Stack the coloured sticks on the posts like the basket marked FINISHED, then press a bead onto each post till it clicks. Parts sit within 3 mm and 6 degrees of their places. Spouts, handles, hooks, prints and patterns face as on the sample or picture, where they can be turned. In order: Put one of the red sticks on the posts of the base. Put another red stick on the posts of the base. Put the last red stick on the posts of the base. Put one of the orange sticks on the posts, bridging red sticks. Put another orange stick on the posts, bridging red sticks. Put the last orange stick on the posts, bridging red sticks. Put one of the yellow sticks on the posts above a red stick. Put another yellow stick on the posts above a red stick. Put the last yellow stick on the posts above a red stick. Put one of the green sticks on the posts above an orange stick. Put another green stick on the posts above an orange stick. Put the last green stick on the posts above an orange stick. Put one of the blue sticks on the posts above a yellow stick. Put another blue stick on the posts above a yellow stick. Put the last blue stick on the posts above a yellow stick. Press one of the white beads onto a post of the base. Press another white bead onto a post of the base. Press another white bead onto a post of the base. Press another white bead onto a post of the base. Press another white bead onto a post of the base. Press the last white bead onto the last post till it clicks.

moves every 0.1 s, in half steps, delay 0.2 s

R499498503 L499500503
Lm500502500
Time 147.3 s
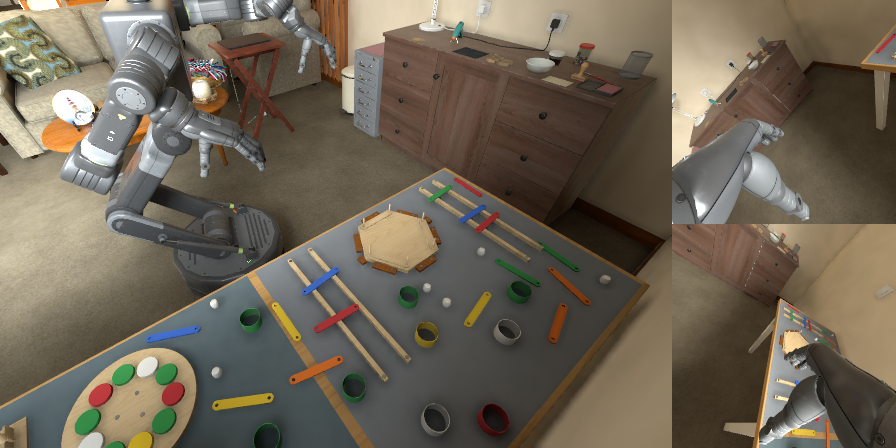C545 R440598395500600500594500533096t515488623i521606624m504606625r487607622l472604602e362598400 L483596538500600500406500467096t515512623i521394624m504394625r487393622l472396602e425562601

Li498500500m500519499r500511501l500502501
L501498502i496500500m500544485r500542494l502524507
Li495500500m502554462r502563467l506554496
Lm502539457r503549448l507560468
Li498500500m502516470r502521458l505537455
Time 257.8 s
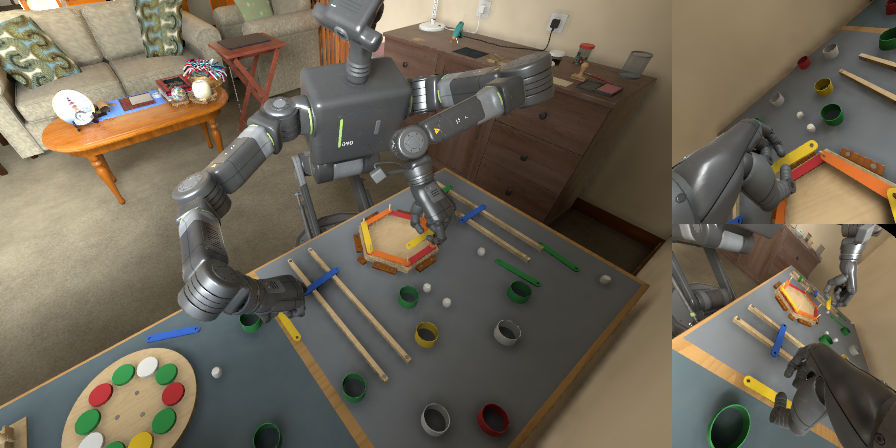C545 R467650336500600501582499558013t518527606i518567608m506544574r490540566l479539559e422613389 L548639377500600500443501582004t518467606i519440608m507456565r490458558l478459552e603570430

hold
hold
hold
hold
R502512503 L501508502498500501500
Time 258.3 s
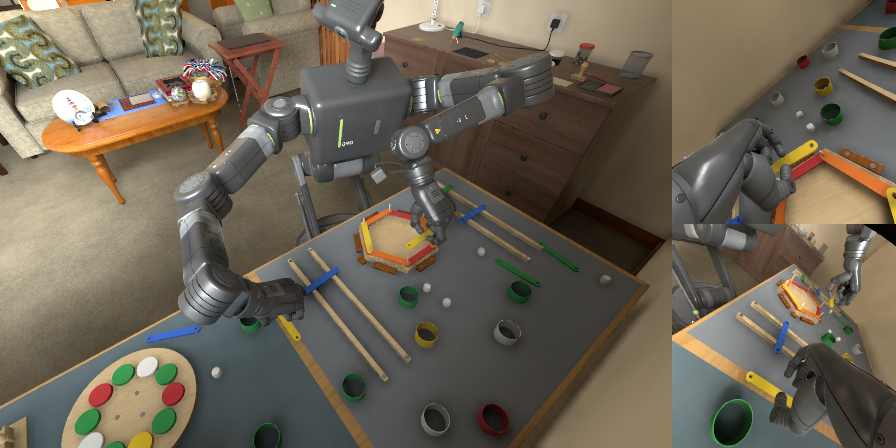C545 R467651336500600500581500559013t518527606i518567608m506544574r490540566l479539559e422614389 L548639377500600500443500582004t518467606i519440608m507456565r490458558l478459552e603571430

R502528503 L502522503497498502500
R501538502 L504534502496498505500
R501534502 L504536499496498505500
R499526503 L503530501e500516493
R501520504e500504500 L501522502498498501500e496508493
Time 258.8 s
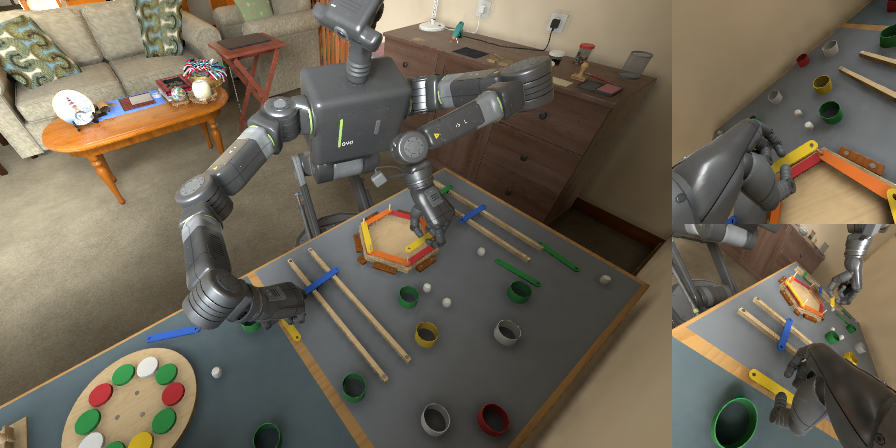C545 R467656336500600500581500559013t518527606i518567608m506544574r490540566l479539559e422616389 L548644377498600498442500581004t518467606i519440608m507456565r490458558l478459552e605574429

L501516504
R501500502 L501512502
R501500502 Lt501498499i501505497r499499499
hold
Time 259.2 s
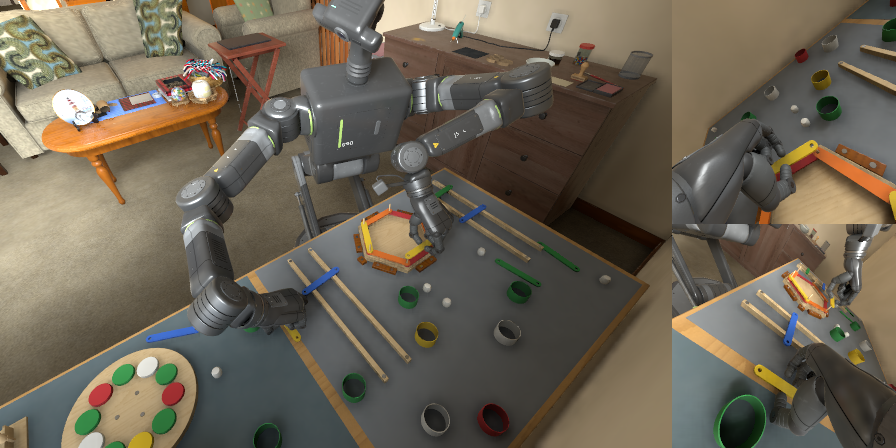C545 R467660336500600500581500559013t518527606i518566607m506544574r490540566l479539559e422617389 L548649377497600497441500581004t518467606i519440608m507456565r490458558l478459552e604576428

Ri499500501
Rt499500500
hold
hold
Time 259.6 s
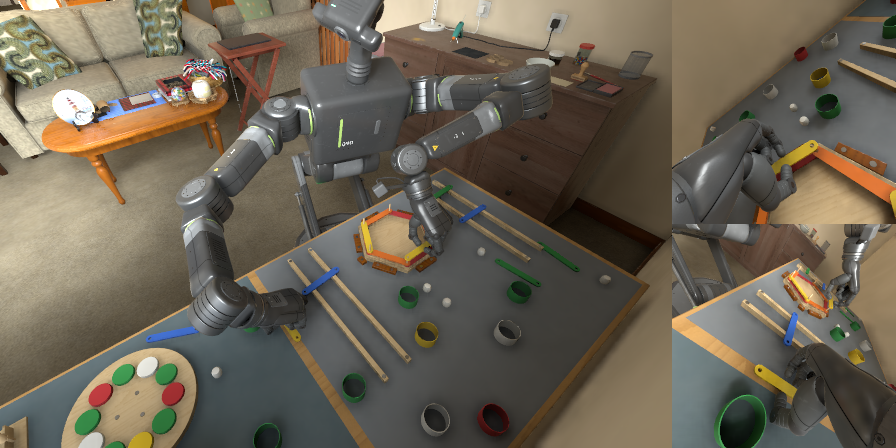C545 R467660336500600500581500559013t518527606i517566607m506544574r490540566l479539559e422617389 L548649376497600498441500581004t518468607i519441607m507456565r489458557l478459552e604576428

Rt500505500i500496501 L501508502502500499500
L501518502502500496500
Ri501495500 L501524502
Ri500495500 L501518502502500496500t500498499i500503499
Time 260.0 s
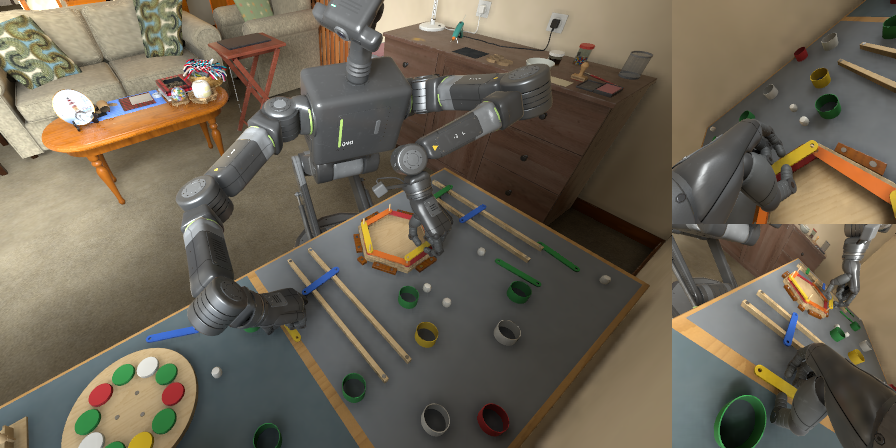C545 R467660336500600500581500559010t517529606i518565608m506544574r490540566l479539559e422617389 L548650376498600498441500581004t518468607i519441607m507456565r489458557l478459552e603577427

Rt500501500i500495500 L501510502t500499500i500501500
Rt500502500 Lt500501500i500499500
Rt500503500i500495500 Lt500502500i500499500
Rt500500499i500499499 Lt500503500i500498499
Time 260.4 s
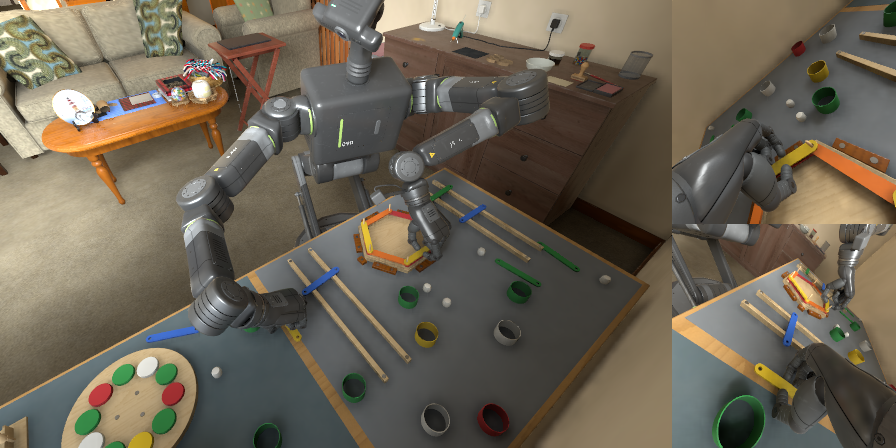C545 R468660336500600500581500559005t517533606i518560608m506544574r490540566l479539559e422617389 L548653376500600499441500581004t518468607i519441607m507456565r489458557l478459552e602578426

Rt501502498i501497498m500500498r500500498l500500498 Lt500503500i500496500m500500501r500500501l500500501
Rm500500497r500500497 Lt499503500i499494501m500501505r500501504l501502503
Rt501503499i501496499m500500497r500500497l501500497 Li499495501m500500506
Rm500500497r500500497 Lm500500506r500500504l500500502
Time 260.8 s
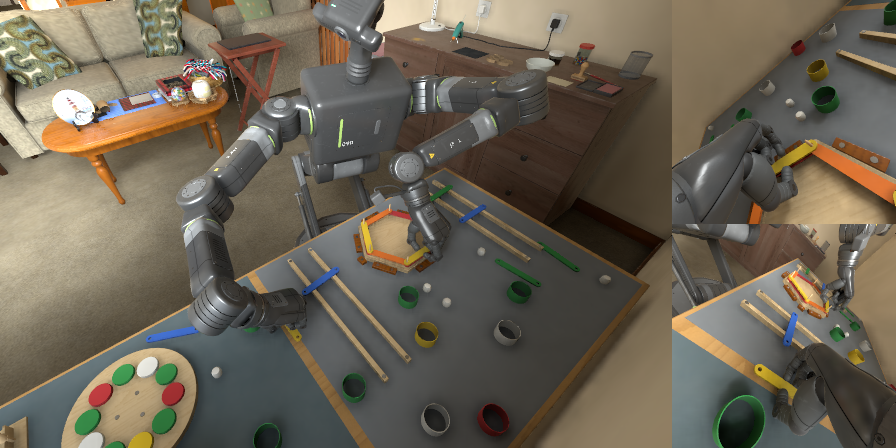C545 R467660336500600500581500559004t517533606i518560607m506544573r490540564l479539558e422617389 L548654376500600500441500581009t518471607i519438607m507456566r490458558l478459553e602578426

Ri500496499m500500497r500500497l501501498 Li499499500m499500504r500499503l500500502
Rm500500497r500500497l500500498 Lm499500503r500500502
Lr500500502l500500502
Rm500500497r500501498l500501498 Lm500500501
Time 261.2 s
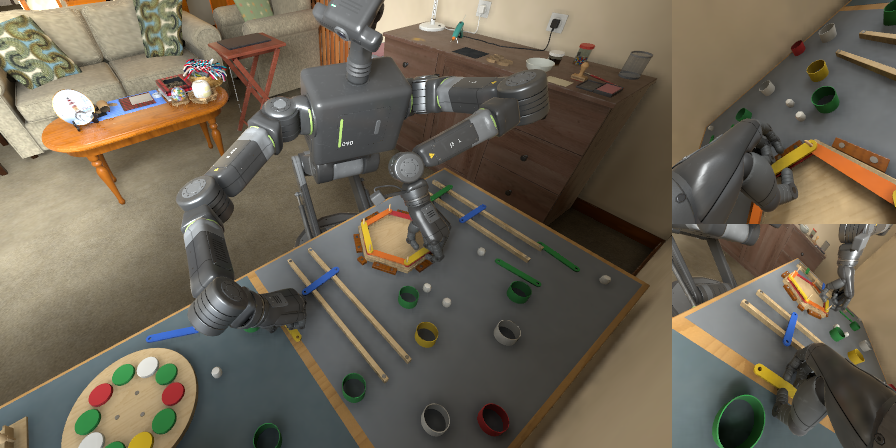C545 R467660336500600500581500559004t518533606i518560607m507544568r490540560l479540555e422617389 L548654376500600499441500581012t517473607i517434608m506457573r490458563l478460557e602578426

Ll501500502
Lr500501501l501500501
Rm500501499r500501499l500501499 Ll501500501
R499496503 L502490503r500501501
R499490503 L504478502500502500500l500501501
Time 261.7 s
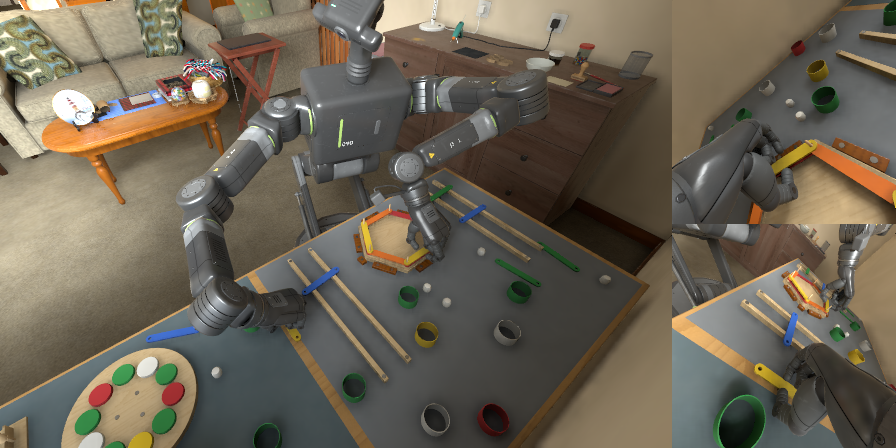C545 R467660336500600500581500559004t518533606i518560607m507544565r490541558l478541553e422617389 L548654376500600499441500581013t517473607i517433608m506457574r490459565l479460559e602578426

R499480503 L512462499498510501500
R503472505 L525452498500520500500
R514466514500498500500 L540452495500530500500e552478542
R530462531500494500500 L549462494500536500500
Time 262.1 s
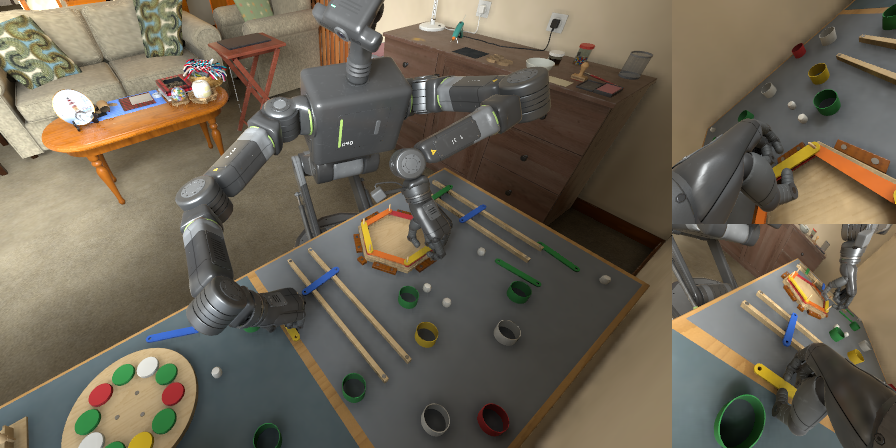C545 R467657336500600500581500558005t518533606i518560608m507545565r490542558l478541553e422616389 L550648376500600499446500584013t517473607i517433608m506457574r490460566l478461560e606576429

R549458549500490500500 L552474492498540501500
R566458567500488500500 L552484492500540500500
R581462579500484500500 L554488491500542500500
R585466585500484500500 L552494492500542500500
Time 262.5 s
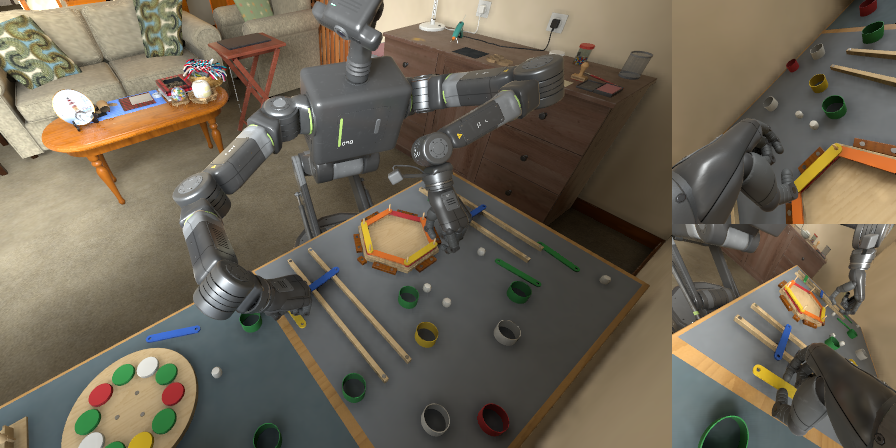C545 R473651342500600500578500562005t518533606i518560608m507545565r490542558l478541553e420615390 L558643374499600499466501594013t517473607i517433608m506457574r490460566l478461560e618575439

R586470587500484500500e513498491 L552498492500542500500
R589472587500484500500e520496487 L554500491500542500500e544518545
R589474587502482499500e531496482 L554500491500540500500
R589478587502482499500 L553502494500540500500
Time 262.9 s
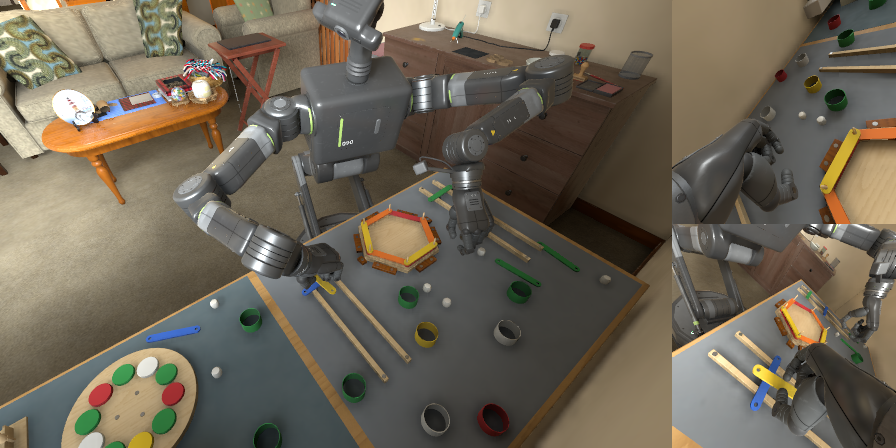C545 R490645358500600499571501570005t518533606i518560608m507545565r490542558l478541553e422614389 L568642372500600500493500600013t517473607i517433608m506457574r490460566l478461560e628578448

R587478589502482499500 L552504492500540500500
R586482587500482500500 L552506492499542498500
R586482587500484500500 L552506492499542498500
R589484587500484500500e569496478 L552508492499542498500
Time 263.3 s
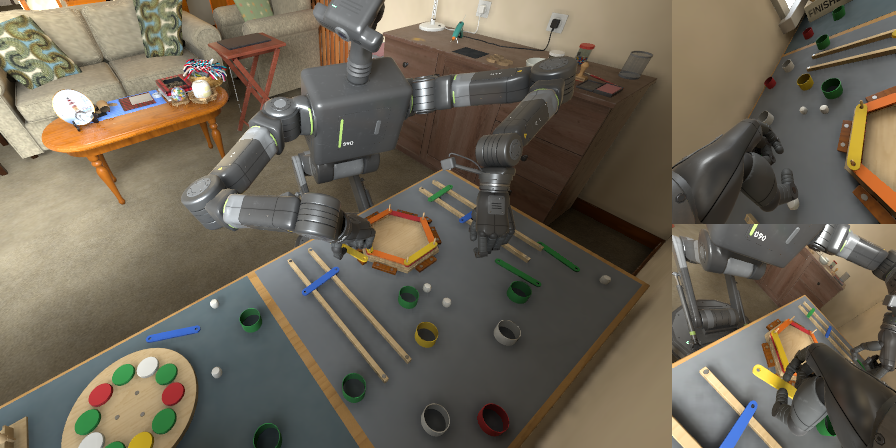C545 R509641377499600500561501579005t518533606i518560608m507545565r490542558l478541553e430615385 L580643370500600500523500597013t517473607i517433608m506457574r490460566l478461560e635583455

R587484589502482499500e575492479 L552512492500542500500
R587486589502482499500 L553512489500542500500
R586488587502482499500 L551514490500542500500
R585490585500484500500t499503498r500501499 L549514491499542498500
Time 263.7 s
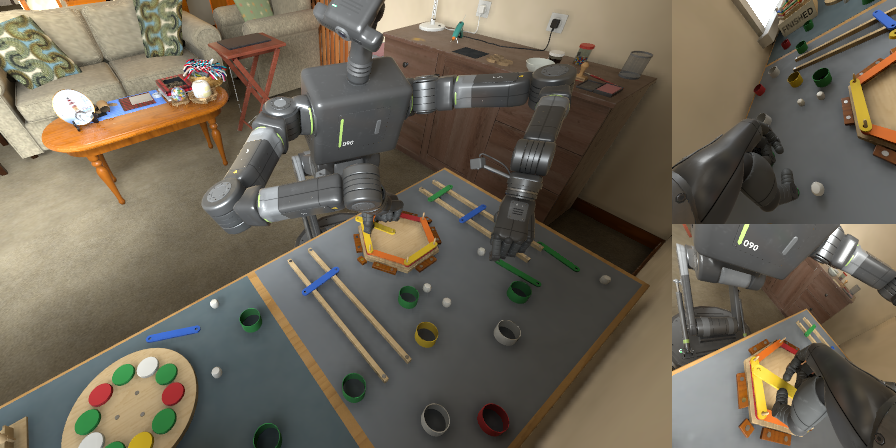C545 R523638391499600500553501585005t518533606i518560608m507545565r490542558l478541553e445614381 L588645369500600500545500589013t517473607i517433608m506457574r490460566l478461560e638589458

R579492580499484498500 L546516494499538498500
R567498569501486497500e578494499 L537514495497532499500
R545504547 L524512496498522501500
R522510526502496499500 L513510498500516500500
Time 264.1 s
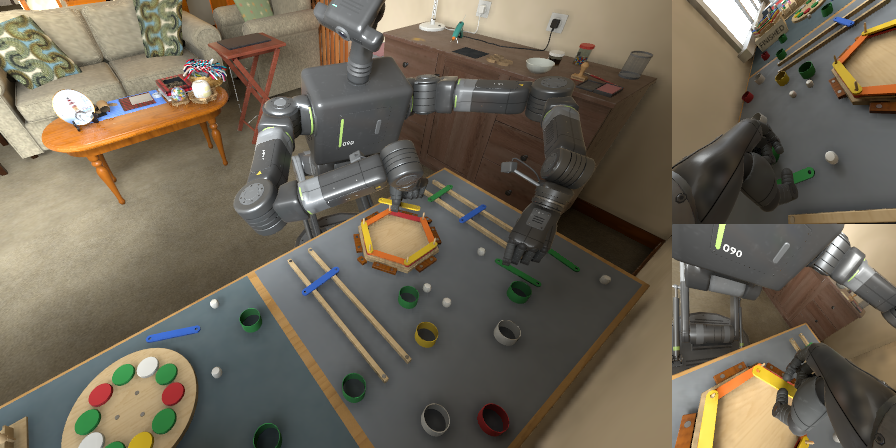C545 R540637407499600499543501590005t517533606i518560608m507545565r490543557l478541552e462613380 L598648367500600500567500575013t517473607i517433608m506457574r490460566l478461560e638596457

R504510509 L506508498
R499506503
R498502501 L498498501499500498500
hold
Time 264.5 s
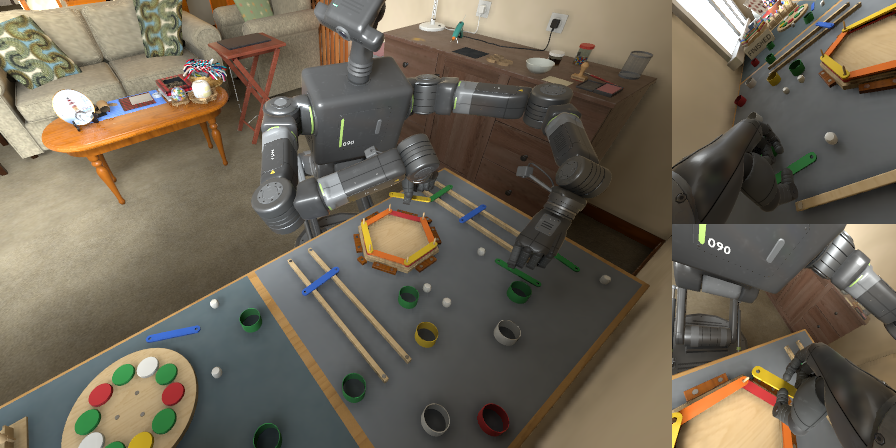C545 R544639412499600500541500591005t517533606i518560608m507545565r490543557l478541552e465613380 L601650366500600500573500568013t517473607i517433608m506457574r490460566l478461560e638598456

hold
hold
hold
hold
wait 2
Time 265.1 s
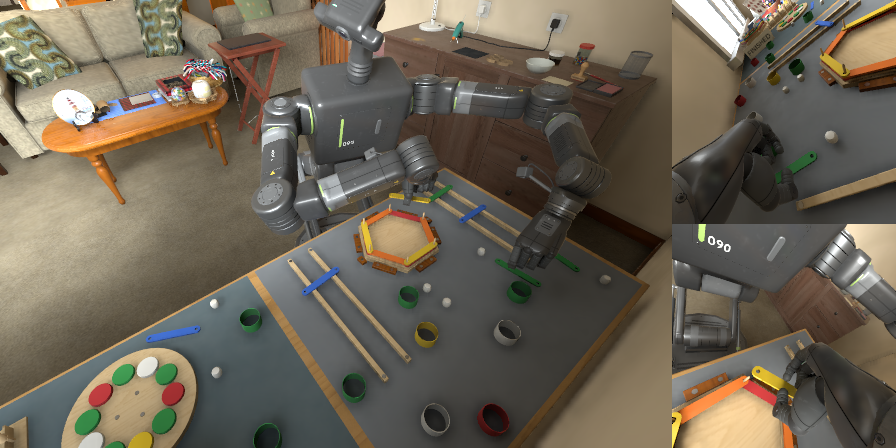C545 R544639412500600500541500591005t517533606i518560608m507545565r490543557l478541552e465614380 L601650366500600499573500568013t517473607i517433608m506457574r490460566l478461560e638598456

R496498501 L496496501
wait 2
R497498502
L497498502
hold
R497504499499500503500 L497506502
R497514499501502504500 L497522502e497504492
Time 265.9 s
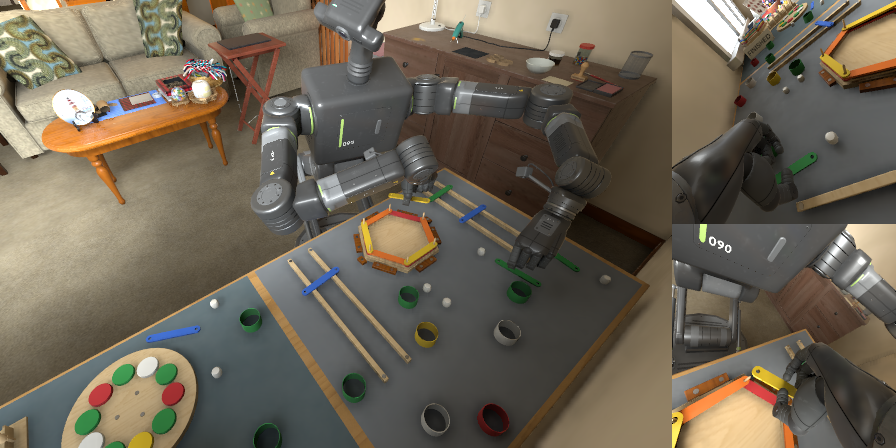C545 R544639412500600500541500591005t517533606i518560608m507545565r490543557l478541552e465614380 L601650366500600499573500568013t517473607i517433608m506457574r490460566l478461560e638598456

R498526501504504509500 L498534504502500499500
R498532501505506511500 L499536503
R498532501505504511500 L498532501
R498526501t500502499i501495498 L498526501
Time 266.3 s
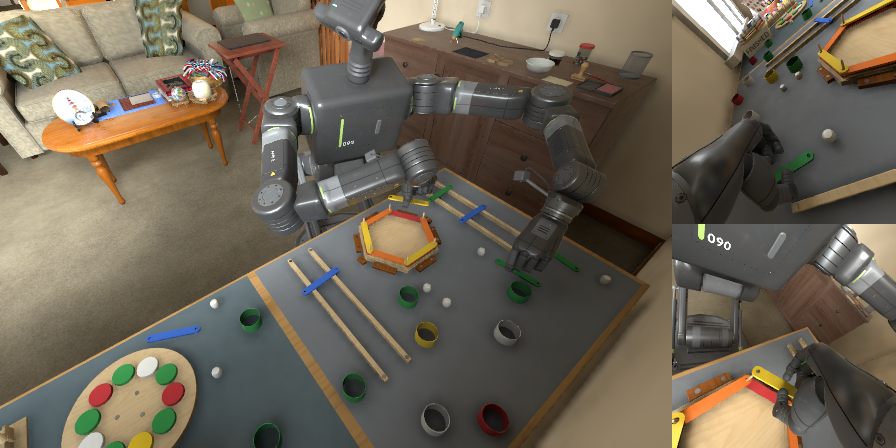C545 R544643412495600502542500591005t517533606i518560608m507545565r490543557l478541552e466616380 L601655366500600500573500568013t517473607i517433608m506457574r490460566l478461560e638599456

R498522504 L497516502
R498516501 L497508502500500500500
R498512501 L499502503t500501500
hold
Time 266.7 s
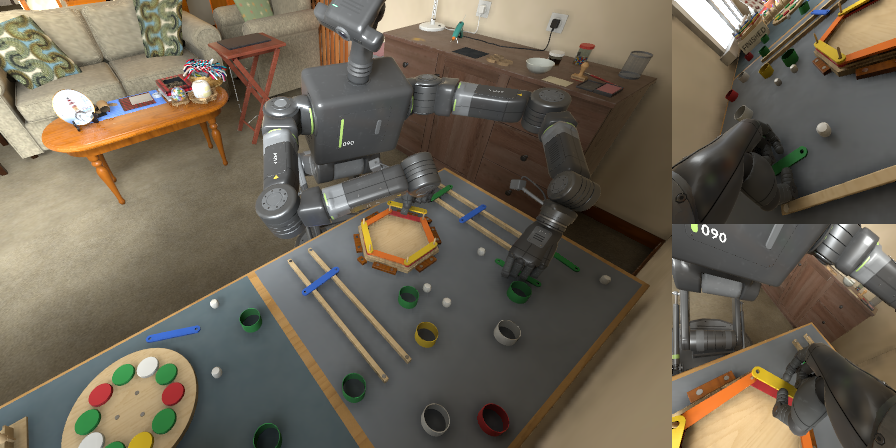C545 R544648412491600504543500590005t517533606i518559608m507545565r490543557l478541552e466618381 L601660366501600500573499568011t518472607i517434608m506457574r490460566l478461560e638601455

L499500503t500502500
hold
hold
Lt499502500
Li500499501
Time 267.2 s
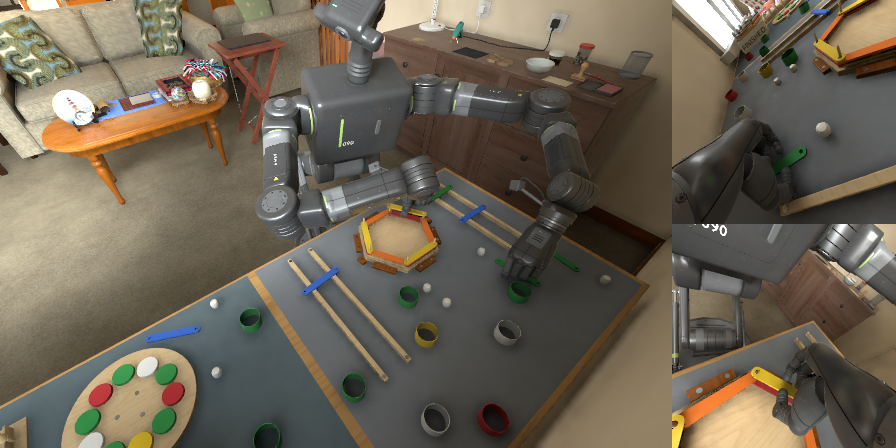C545 R544649412492600503543500590005t517533607i518559608m507545565r490543557l478541552e466619381 L601660366500600500573500568011t517472605i518434607m506457574r490460566l478461560e638601455

Lt499503500
hold
R498500501 Lt500500501i500502501
R498508501499502498500 Lt500498501i500504500
R498518501498502497500 Lt500497501i500505501
R497522502498500497500 Lt500496500i500505500
R497518502498500497500t500502499i501497498 Li500505500
R498510501t500501500i500499500 Lt500497500i501505500
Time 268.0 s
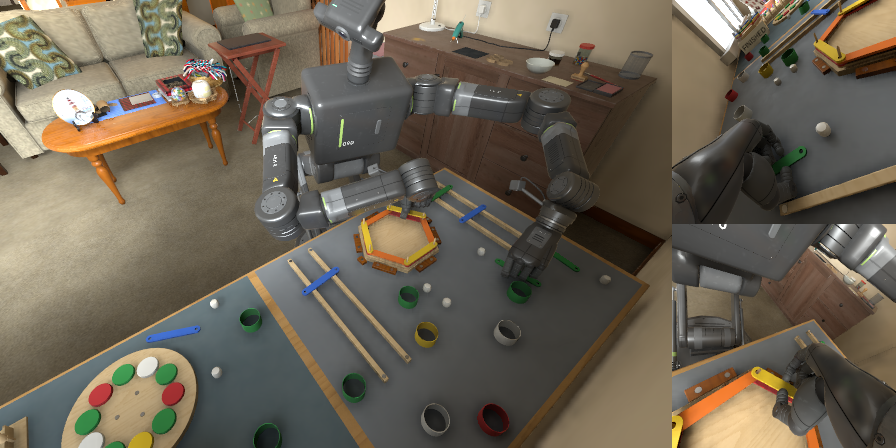C545 R544653412493600502544501590005t517533607i518559608m507545565r490543557l478541552e465621381 L601660366500600500573500568006t517468607i518438608m506457574r490460566l478461560e638601455

Rt500499500i500501500 Li501505500
Rt500498500 Lt500502500i500501500
Rt500497500i500502500 Lt500499498i500502498m500500499r500500499l501499499
Rt500497500i499503500 Lt500498498i500503498m500500497r500500497l501500497
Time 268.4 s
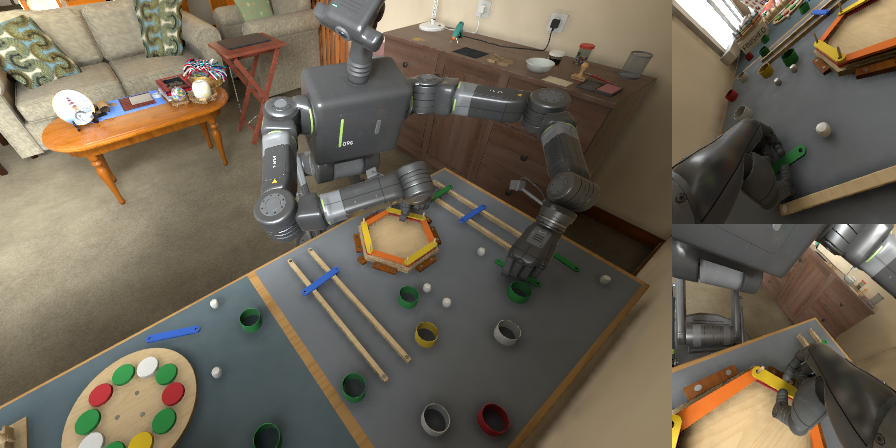C545 R544654412494600502544501590006t517532606i518560608m507545565r490543557l478541552e464621381 L601660366500600500573500568004t517468607i518440608m506457574r490460566l478461560e638601455

Rt500496500i499506500m500499502r500499502l500499501 Lt501496499l501500497
Rm500499505r500500503l500499504 Lm500500497r500500497l501500497
Rt500499500m500500506r500500504 Li501504499m500500497r500500497l501500497
Rm500500506r500500504l500500503 Lm500500497
